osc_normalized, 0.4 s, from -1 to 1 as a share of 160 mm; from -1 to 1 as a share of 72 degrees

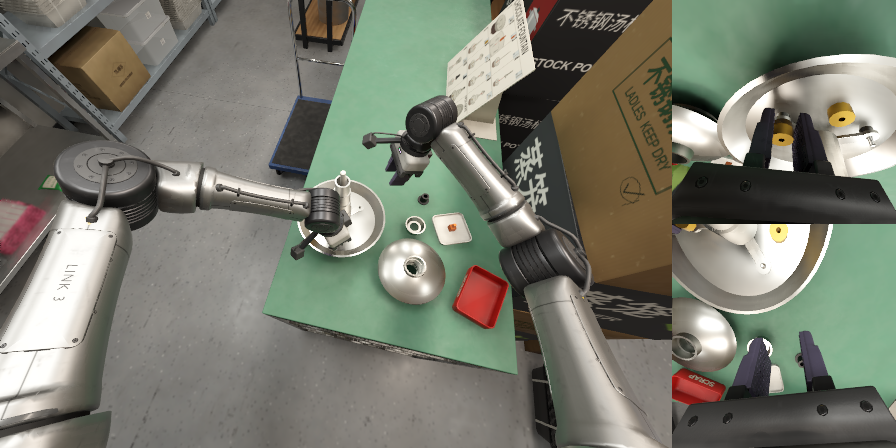R 621 -124 189, -4 19 -98, 98 20 0, 33. L 483 18 93, 10 -16 -98, 84 54 0, 22. Base. Camera 221 4 716, 43 3 -90, 6 -100 0

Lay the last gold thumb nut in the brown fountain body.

[0.000, 0.000, 0.000, 0.000, 0.000, 0.000, 0.30, -0.033, -0.048, 0.000, 0.001, -0.001, 0.555, 0.99, 0.000, 0.000, 0.000]
